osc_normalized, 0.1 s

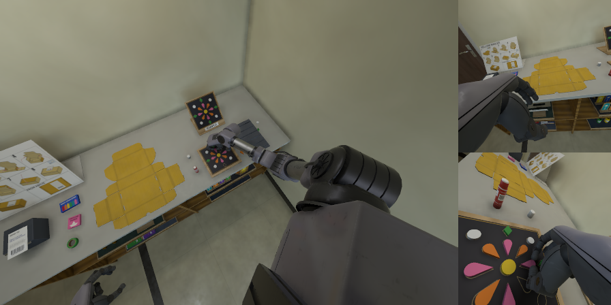R 486 -383 793, 1 0 -100, 91 42 1, 5, tips 15 31 109, 22 55 110, 5 45 62, -12 43 56, -28 40 51. L 440 282 1013, -7 -34 -94, -98 18 1, 50, tips 15 -14 124, 23 -79 125, 5 -79 125, -11 -41 66, -27 -38 59. Base. Head -60 65. Camera 190 -53 1660, 21 -37 -90, -87 -50 0

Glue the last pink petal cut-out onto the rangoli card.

[0.000, 0.000, 0.000, 0.000, 0.000, 0.000, 1.00, 0.000, 0.000, 0.000, 0.000, 0.000, 0.000, 0.000, 0.000, 0.000, 0.000, 0.000, 0.000, 0.000, 0.000, 0.000, 0.000, 0.000, 0.000, 0.000, 0.000, 0.000, -0.05, 0.000, 0.000, 0.000, 0.000, 0.000, 0.000, 0.000, 0.000, 0.000, 0.000, 0.000, 0.000, 0.000, 0.000, 0.000, 0.000, 0.000, 0.000, 0.000, 0.000]
